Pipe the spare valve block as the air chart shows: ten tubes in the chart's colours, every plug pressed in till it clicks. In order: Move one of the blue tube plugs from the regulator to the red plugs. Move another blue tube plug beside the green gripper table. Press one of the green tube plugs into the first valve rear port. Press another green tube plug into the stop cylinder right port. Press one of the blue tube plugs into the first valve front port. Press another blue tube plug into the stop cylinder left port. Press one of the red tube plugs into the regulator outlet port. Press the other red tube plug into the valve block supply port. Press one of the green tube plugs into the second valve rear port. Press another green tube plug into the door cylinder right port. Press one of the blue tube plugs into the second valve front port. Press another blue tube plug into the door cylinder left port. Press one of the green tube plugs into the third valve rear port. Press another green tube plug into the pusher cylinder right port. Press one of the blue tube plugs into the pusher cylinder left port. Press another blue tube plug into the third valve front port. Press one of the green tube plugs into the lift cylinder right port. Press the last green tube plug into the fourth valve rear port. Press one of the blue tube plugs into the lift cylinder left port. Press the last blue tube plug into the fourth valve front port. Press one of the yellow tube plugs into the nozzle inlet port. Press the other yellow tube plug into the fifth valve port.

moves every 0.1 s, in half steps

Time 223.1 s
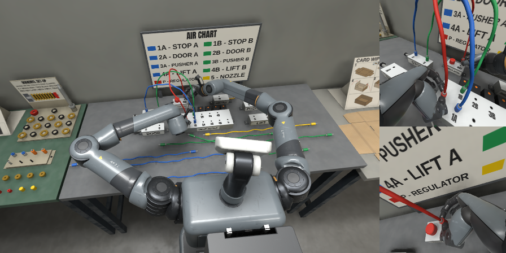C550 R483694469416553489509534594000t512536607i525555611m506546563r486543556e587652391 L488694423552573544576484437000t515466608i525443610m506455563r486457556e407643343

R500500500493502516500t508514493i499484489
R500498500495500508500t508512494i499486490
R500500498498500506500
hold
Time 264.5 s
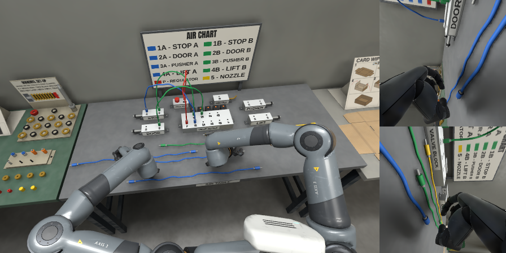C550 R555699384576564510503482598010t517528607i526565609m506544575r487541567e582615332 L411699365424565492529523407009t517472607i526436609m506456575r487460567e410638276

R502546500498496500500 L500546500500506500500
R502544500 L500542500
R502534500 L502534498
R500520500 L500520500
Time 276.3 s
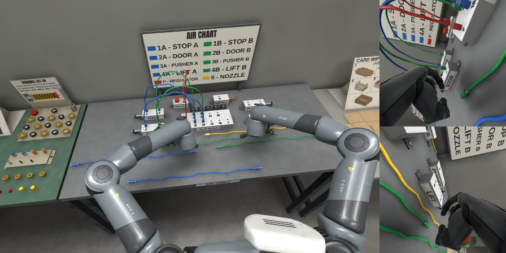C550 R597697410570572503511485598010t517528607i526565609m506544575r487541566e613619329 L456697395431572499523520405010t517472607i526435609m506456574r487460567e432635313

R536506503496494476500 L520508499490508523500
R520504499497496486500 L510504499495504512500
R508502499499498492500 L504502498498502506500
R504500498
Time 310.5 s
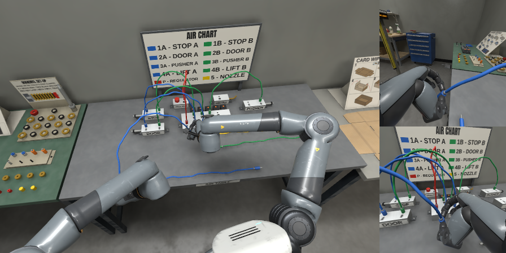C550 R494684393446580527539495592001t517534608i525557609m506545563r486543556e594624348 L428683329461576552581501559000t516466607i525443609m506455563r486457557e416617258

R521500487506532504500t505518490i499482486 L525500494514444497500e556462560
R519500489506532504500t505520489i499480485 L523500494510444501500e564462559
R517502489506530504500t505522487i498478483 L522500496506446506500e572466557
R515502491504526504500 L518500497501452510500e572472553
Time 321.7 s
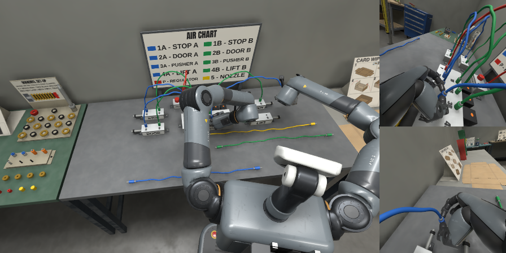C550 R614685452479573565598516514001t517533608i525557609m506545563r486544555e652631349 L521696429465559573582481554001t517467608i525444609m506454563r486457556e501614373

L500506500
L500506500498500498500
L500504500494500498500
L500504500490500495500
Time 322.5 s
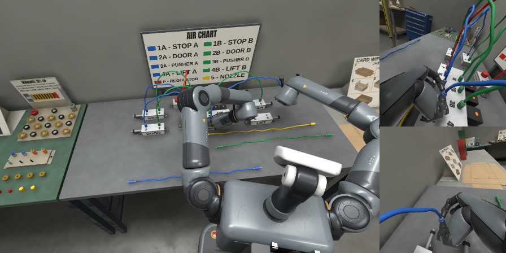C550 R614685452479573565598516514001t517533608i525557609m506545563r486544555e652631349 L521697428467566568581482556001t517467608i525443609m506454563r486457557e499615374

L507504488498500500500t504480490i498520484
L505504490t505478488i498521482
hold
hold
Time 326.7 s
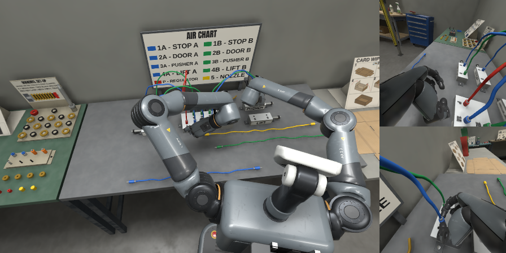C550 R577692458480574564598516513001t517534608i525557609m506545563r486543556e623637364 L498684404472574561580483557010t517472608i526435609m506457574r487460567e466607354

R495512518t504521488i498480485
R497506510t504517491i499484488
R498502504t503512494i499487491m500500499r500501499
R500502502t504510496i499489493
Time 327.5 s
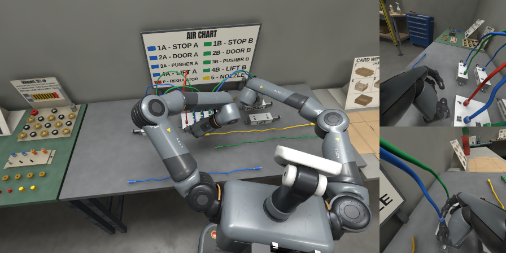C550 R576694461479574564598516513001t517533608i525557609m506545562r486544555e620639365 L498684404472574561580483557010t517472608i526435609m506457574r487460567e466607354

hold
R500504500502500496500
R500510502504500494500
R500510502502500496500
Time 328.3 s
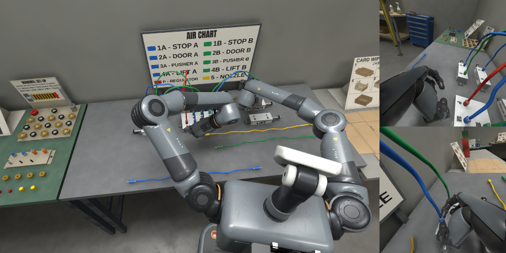C550 R576697462482574565598512514001t518533608i525557609m506545562r486544555e619640366 L498684404472574561580483557010t517472608i526435609m506457574r487460567e466607354

R500506500
R500510498t502510495m500500501r500499501
R500510498t502512494i499488492
R500508498t502514493i499486490
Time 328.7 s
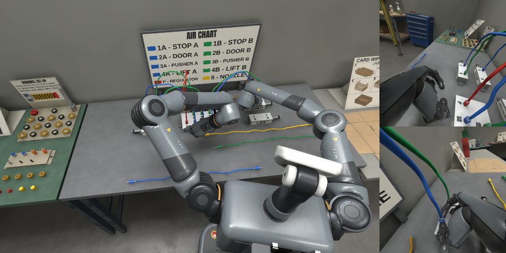C550 R576698462482573565598512514002t518533608i525557609m506545563r486543556e619640366 L498684404472574561580483557010t517472608i526435609m506457574r487460567e466607354

Rt503516492i499484489
Rt504519490i499482487
Rt504521489i499481486
Rt504523487i498479484
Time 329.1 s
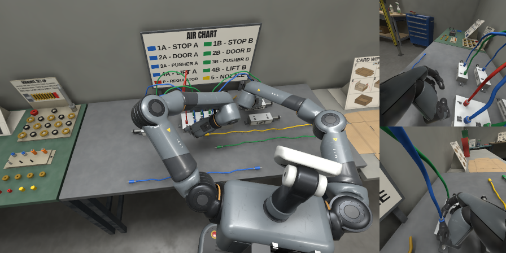C550 R576698462482573565598512514001t517533608i525557609m506545563r486543556e619640366 L498684404472574561580483557010t517472608i526435609m506457574r487460567e466607354

R500506498498500500500
R500508496490500497500
R500512494482500493500
R500514498478500492500
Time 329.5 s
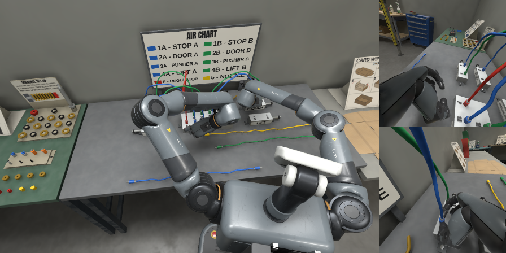C550 R576698461484577561599511513001t517534608i525557609m506545563r486543556e617641366 L498684403472574561580483557010t517472608i526435609m506457574r487460567e466607354

R500520500480500493500
R500524500488500495500
R500526502
R500522502
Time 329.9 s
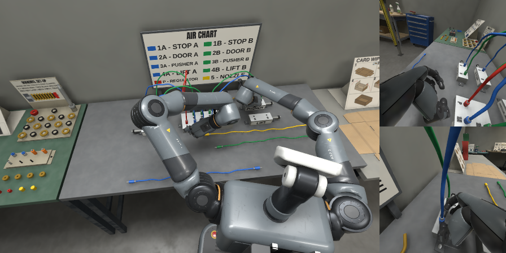C550 R576700461486582555599508512001t517533608i525557609m506545563r486543556e614642367 L498684403472574561580483557010t517472608i526435609m506457574r487460567e466607354

hold
hold
hold
hold
R500510500t503515493i499486492
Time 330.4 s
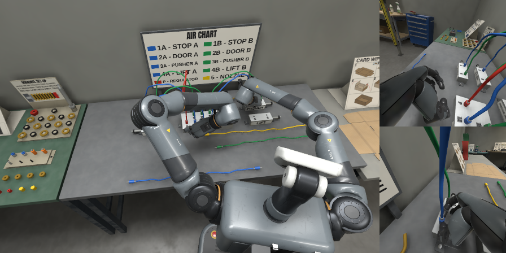C550 R576700461486582555599508512001t517533608i525557609m506545563r486543556e614643367 L498684403472574561580483557010t517472608i526435609m506457574r487460567e466607354

R500502500500500500500t501503499i500497499
R500500500t500499500i500501500
Rt500498500i500502500
Rt500497500i500503500
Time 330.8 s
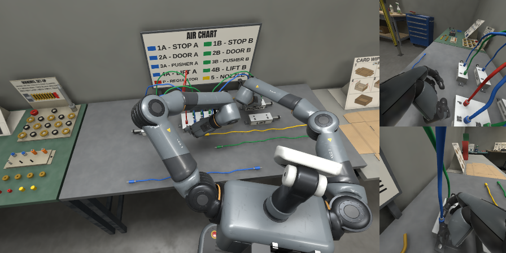C550 R576700461486582555599508512004t517532608i525559609m506545563r486543556e614642367 L498684404472574561580483557010t517472608i526435609m506457574r487460567e466607354

R500500498t500497500i500503500
R502498496t500495500i500506500m500499503r500499503
R503494492504500502500t500497500m500500506r500499505
R505488484506500504500m500500506r500499505
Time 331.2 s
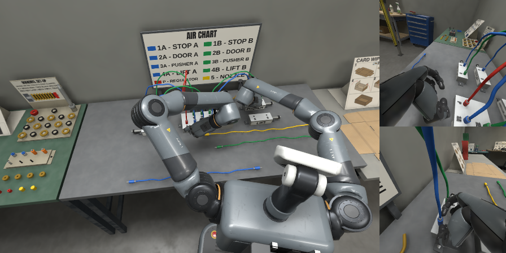C550 R576699460485581556599509512010t517528608i526564609m506545567r487542560e616641366 L498684404472574561580483557010t517472608i526435609m506457574r487460567e466607354

R508482476508500507500i500501500m500500506r500499506
R512472469510500507500m500499505r500499505
R513464459510500507500m500499504r500499504
R516456447510500507500m500499503
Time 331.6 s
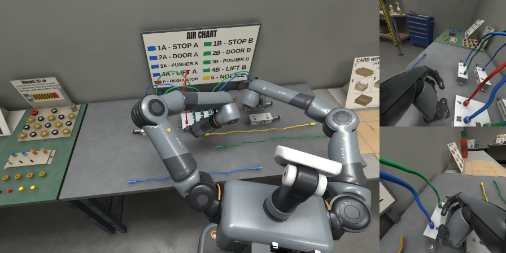C550 R579692452481576562598513513010t517528608i526565609m506544573r487540566e625635363 L498684404472574561580483557010t517472608i526435609m506457574r487460567e466607354

R517456435506500504500r500500501
R516462417502500502500r500500501
R515470401
R516480391
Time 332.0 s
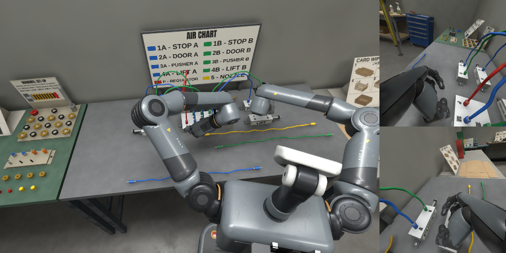C550 R583685433480574564598515514010t517527608i526565609m506543574r487540567e637627356 L498684404472574561580483557010t517472608i526435609m506457574r487460567e466607354

R520490389498498496500 L502500498496504502500
R529498402493494491500 L508502497490510505500
R540502423487490485500e539478459 L512506495483514509500
R554506450482484477500 L519508493475522514500e531490512
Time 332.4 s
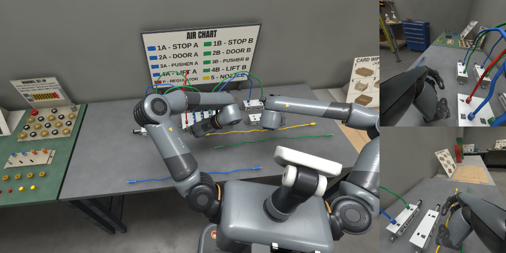C550 R590685414482579559598508519010t517527608i526565609m506543574r487540567e648622347 L500685403473578556585492552010t517472608i526435609m506457574r487460567e468607355

R564510473478478468500 L523510492467530518500
R573512487474476466500 L527512492462534519500
R577514494475474464500 L529512490460534521500
R578512498475474462500 L529512490458536521500
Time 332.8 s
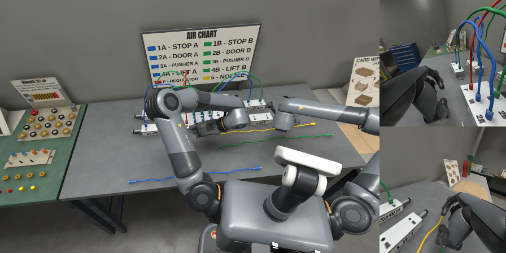C550 R604687411493590543593490535010t517527608i526565609m506544574r487540567e656620339 L505687400473587541594514531010t517472608i526435609m506457574r487460567e476605359

R576512498475474462500 L529512490458536521500
R574512497475474462500 L529512490458536521500
R575512495475472462500 L529512492458536521500
R577512496475472464500 L529514492460536521500e543498513
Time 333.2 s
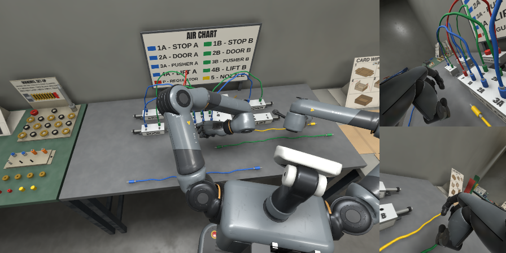C550 R623690410515596524576473559010t517527608i526565609m506544574r487540567e661621332 L512691397466592518593536492010t517472608i526435609m506457574r487460567e484606363

R576512498475474464500e518498469 L531514490460538521500
R576512498477474462500e514498473 L531512490458538521500
R574512497477474462500 L529512492458536521500
R573514495475474462500 L529514492460536521500
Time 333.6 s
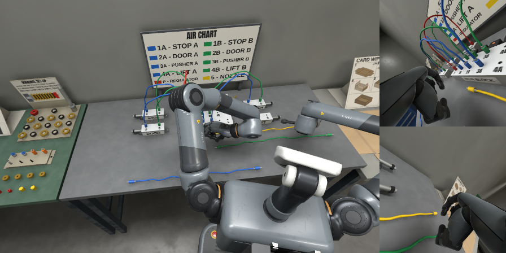C550 R640693409538592512555467577010t517527608i526565609m506544574r487540567e665621325 L518693395454589502579542456010t517472608i526435609m506457574r487460567e494606366

R574512497475474462500 L531514490458536521500e548496503
R574512497477472464500 L531512490458536521500e552490496
R575512495477472464500 L531512492460536521500e546496497
R573514495477474464500 L529512492461536519500e536504503
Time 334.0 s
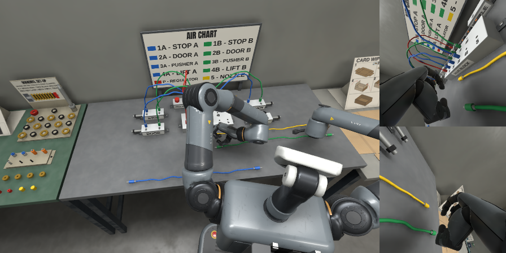C550 R657696408560580507528471592010t517527608i526565609m506544574r487540567e669623319 L524696393438578490556535425010t517472608i526435609m506457574r487460567e504605366

R568514497477476464500 L529514492461534519500
R560512498480478468500 L525512494467530518500
R550510498484482475500 L520510495473524514500
R532506496489488483500 L512506495481516509500
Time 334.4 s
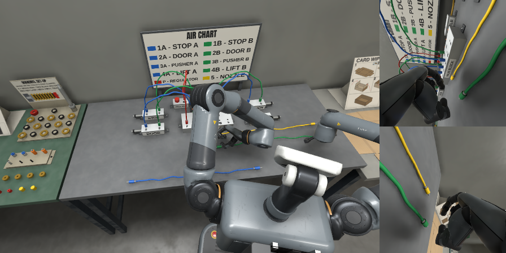C550 R670698408575566506509481598010t517527608i526565609m506544574r487540567e672624314 L529698391427567487535521409010t517472608i526435609m506457574r487460567e510607368

R516502499495494492500 L506504496490508503500
R506500500498498496500 L502502498496504502500
R504500500498498498500 L500500500498502502500
hold
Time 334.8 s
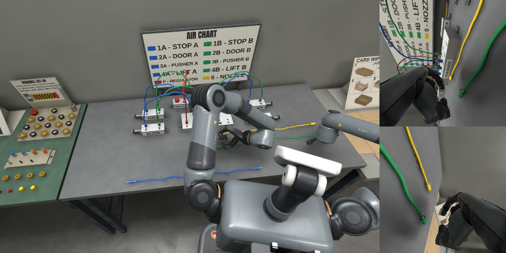C550 R672698408576564507506483598010t517527608i526565609m506544574r487540567e672625313 L529698391425565487532518407010t517472608i526435609m506457574r487460567e511608368

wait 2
L500500500
R500502500 L500502500
R502512500 L500512500500502500500
R502524500500498500500 L500524500500504498500
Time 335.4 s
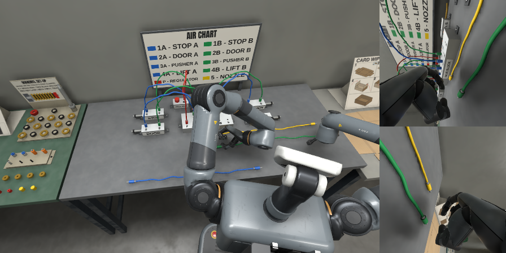C550 R672698408576564507506482598010t517527608i526565609m506544574r487540567e672625314 L529698391425565487532518407010t517472608i526435609m506457574r487460567e511608368

R502538500500496500500 L500538502
R500546500 L500546502498504500500
R500544502 L500542500
R500534502 L500534500
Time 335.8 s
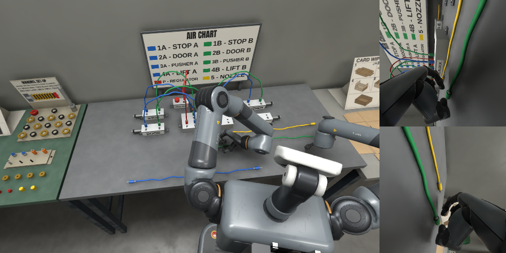C550 R672708408576564508504483598010t517527608i526565609m506544574r487540567e672627318 L529708391425565489529517406010t517472608i526435609m506457574r487460567e514613371

R500520500 L498522500
R500510498 L498512498
hold
hold
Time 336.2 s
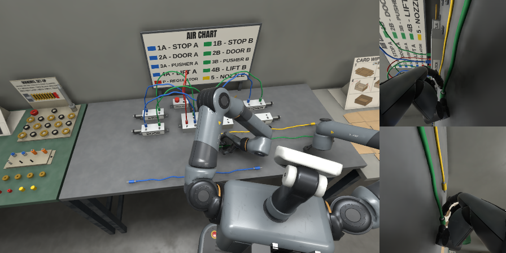C550 R672710408576564508504482598010t517527608i526565609m506544574r487540567e672628319 L529710391425566489529518406010t517472608i526435609m506457574r487460567e516615373

hold
Rt500505500i499495500 Lt500496500i499505500
hold
hold
Ri499495500 Lt500498500i499505500
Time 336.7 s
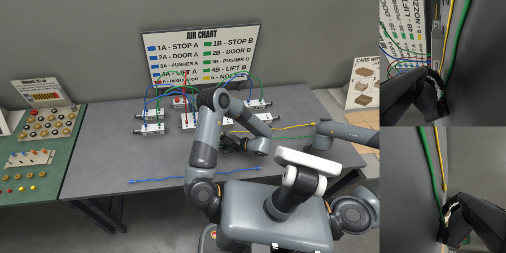C550 R672710408576564509504482598004t517532608i525562609m506544574r487540567e672628319 L529710391425566489529518406005t517469608i525438609m506457574r487460567e515615372

hold
Rt500501500i499495500 Lt500499500i499505501
Rt500498500i500499500 Lt500497500
Rt501507496i499493496m500500499r500500498 Lt500501499i500500501
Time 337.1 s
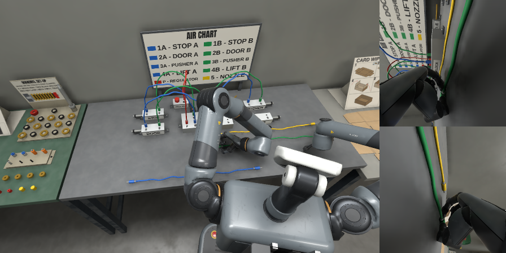C550 R672710408576564509504482598002t517532608i525559609m506544574r487540567e672628319 L529710391426566489529518406002t517468608i525441609m506457574r487460567e515615372

Rt503516491i499486490m500500497r500500497 Lt501493496i499507496m500500499r500500499
Rt504522487i498481486 Lt503484491i499515490m500500497r500500497
Rt504521489m500500497r500500497 Lt504478487i498520485
Rt504522489i498480487m500500497r500500497 Lt504480489i498519487m500500497r500500497
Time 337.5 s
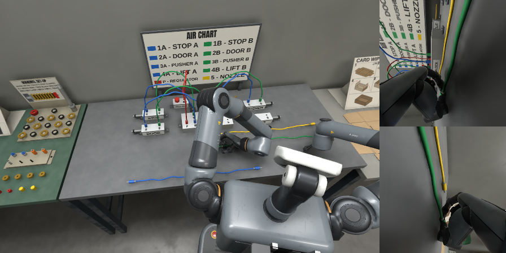C550 R672710408576564509504482598000t516534606i525558608m506544571r487540564e672628319 L529710391426566489529518406000t516466606i525442608m506457572r487460564e515615372

R500502498500500502500t505522488m500500497 L502502498500500498500t505479488i499521486m500500497r500500497
R498500500500500506500i498479486m500500497r500500497 L502498498500500496500t506479489m500500497r500500497
R498494500497500514500m500500497 L504492500501500488500m500500497r500500497
R494486498496500522500 L506484500502500478500m500500497r500500497
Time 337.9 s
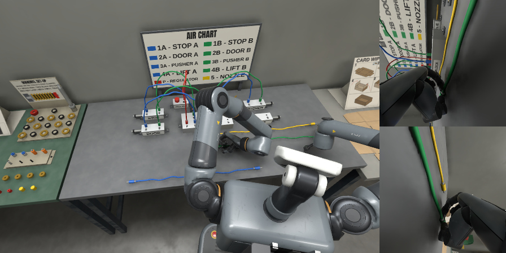C550 R672710408573568508505483598000t514535607i525558609m506544568r487540560e672628317 L530710391428569490530517406000t515465607i525442609m506456569r487460561e513614372

R492478497496500534500t507519489i499480486m500500497r500501497 L508476501504500466500t506483490i499518487m500500497
R492472497495500544500t507515492i499484489m500500497 L506472498505502456500t506487493i499514490m500500497r500499497
R492468497494500554500t506511494i499488491 L508468501508502446500t505491496i499511493m500500497
R490464499494498558500t506512494i499486491m500501498r500501498 L510466501508502442500
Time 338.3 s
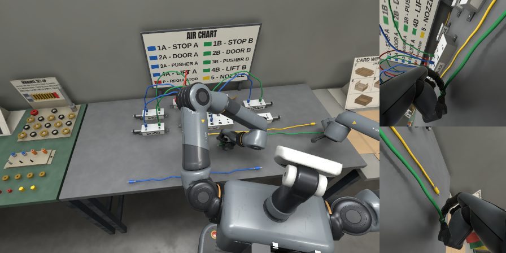C550 R670706407554584505509488599000t515534607i525557609m506544565r487541557e676628306 L532706391448585493533512406000t515465607i525442609m506456565r487459558e496607367

R484458501496498560500t506515492i499484489 L514460501508500440500t505488494i499514491m500499498r500499499
R476454500496500562500t505518491i499483488r500502499 L518456503510498441500t505485492i499516489r500498499e389496450
R464454499494502562500t505520489i499481486r500501500 L522454508512494443500t505483491i499517487e405504451
R452456503496502558500t505522487i498479484 L523456510516488445500i499517488m500499500
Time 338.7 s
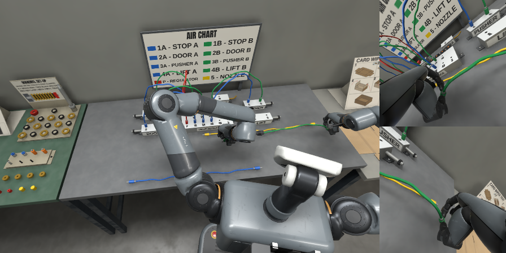C550 R662696407507600500512499599001t516534607i525557609m506545563r486543556e677631298 L538696393495600501538503407000t516466607i525442609m506455563r486457556e472606357

R441464506496502556500 L521464514518482449500t505486493i499515490
R431472507496504554500t506524486i498478483 L517474517521476453500t504490496i499511493m500499499
R423478510496506552500 L517480519521468455500t504491496
R417482510497504548500 L515482521521464455500m500501500
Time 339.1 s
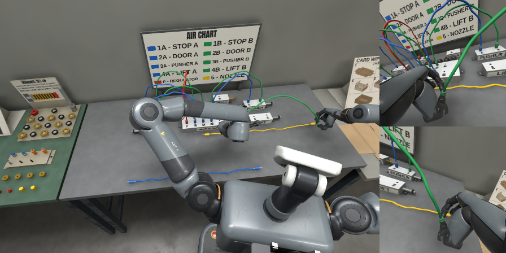C550 R646689408468595498514507599000t516534608i525557609m506545563r486543556e678632299 L543689397529594519554500416001t516466607i525442609m506454562r486457556e463609353

R415484510497502544500 L514482523519460459500t503490495i499512492m500501501
R413484510497504540500 L514482523517456461500i499511493
R419486510497504536500 L513486521515454465500i499512492e537486517
R429488511498504532500 L511488519510452471500t504487494i499514491e547484519
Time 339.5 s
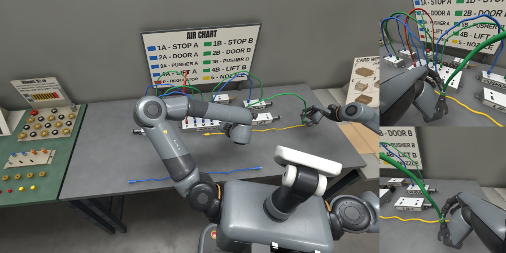C550 R627685411442581497513514598000t516534608i525557609m506545563r486543556e677632304 L546685402545579542577490436001t516466607i525442609m506455563r486457556e467608355

R445490510498502524500 L507490513507448480500t504485493i499516489e556484524
R463494507499502514500t506522487i498478484 L501494510505444488500t505483491i499517487e568486529
R476498504499500508500t506520489i499480486 L495498508502442494500t505481489i499519485e572490529
R482498505502500504500t505516492i499484489m500501499r500501499 L494498506502440498500t505478488i498521484e572494529
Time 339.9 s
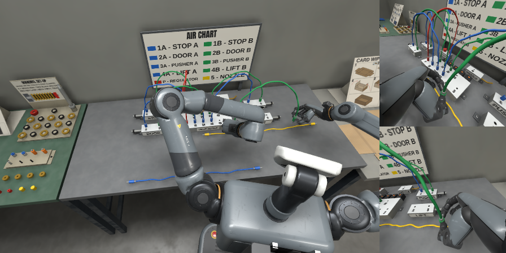C550 R618684412432573496513517598000t516534608i525557609m506545563r486543556e677633307 L546683406532572561594482471001t516466607i525442609m506455563r486457556e480605361

R486500505t504511495i499488492 L494500504500438500500
R488500505 L494500504500438500500t506479488
R490500505r500499500 L492500505500440500500
R489498507 L491500507500440500500
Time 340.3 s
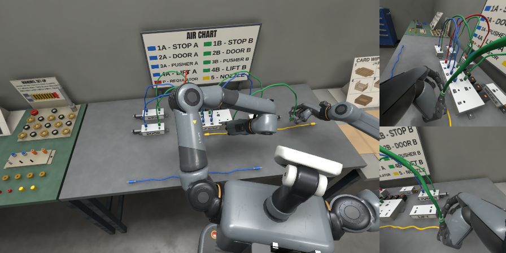C550 R615684413432573497513516598001t517534608i525557609m506546562r486544555e677632309 L544683407502572569597482516000t515465607i525442609m506455563r486457556e494607367

R489500509 L491502509500440502500e547516517
R489500511 L493502514500442502500t507481490i498520485e549508510
R488502523 L492502524500450500500t508479488i499521483e542506507
R487502541 L491502541500460498500e527514512
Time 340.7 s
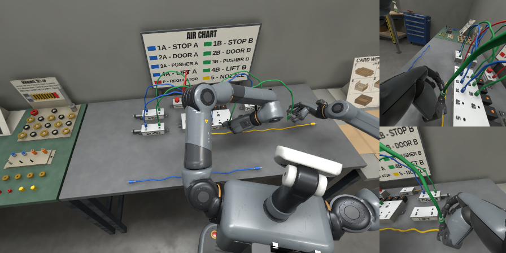C550 R613684417432573497513516598001t517533608i525557609m506546562r486543556e676632313 L541684410473573563582483555000t515465607i525442609m506455563r486457556e504609370

R486506557 L488506561500474500500t508481489i499520484
R483510573m500499501r500500501 L484510577500486500500t507485492i499517487m500499499
R477514572 L484516583500494500500t506489495i499513490r500499499
R468520560t503514493i499486491 L482522583500498500500t506488495i499514490
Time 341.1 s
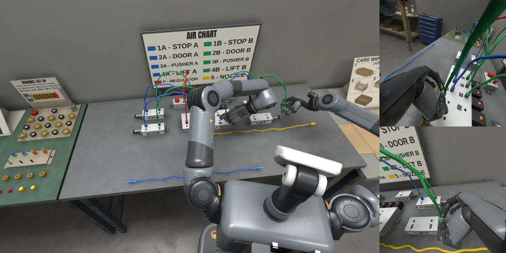C550 R609686431432573496512516598001t517533608i525557609m506545563r486543556e671633326 L538686425464573558573483567001t517466607i525442609m506455563r486457556e508615374

R461526539500502498500t504517491i499484489 L481526573t505485493i499516488
R457530519t504519490i499482487 L478528561500502498500t504483491i499518487m500500501r500501501
R458526505502500498500t505521488i499480485 L479528547t504480489i499519485
R464524497502500498500t505520489i499481486 L482524533t505478487i499521483
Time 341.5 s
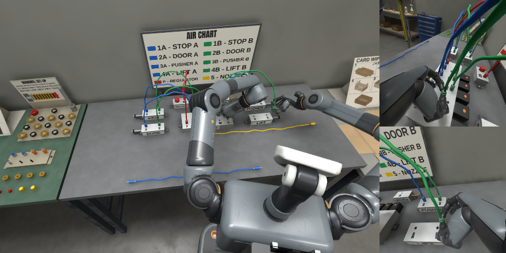C550 R600692436433574496513516598001t517534608i525557609m506545563r486543556e666635335 L533692438464574557572483567001t518466608i525442609m506454563r486457556e509623378

R474518496t504516492i499484490m500501499r500501499 L488516521
R484510497t503512495i499488493 L493510512t504482490i499518486
R492502499 L496504506500500500500t503486493i499515489m500500498r500499499
R496500500 L498502504t502491496i499511493
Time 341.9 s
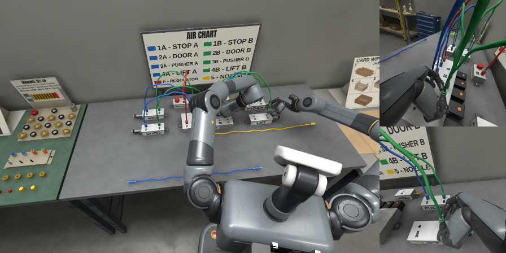C550 R597694436433574497513516598001t517533608i525557609m506546562r486544556e665635336 L531695442464574557573483567001t518466608i525442609m506454563r486457556e509625379

Lm500500499
Lm500500501
hold
hold
R500504500504500500500 L500502500494500506500
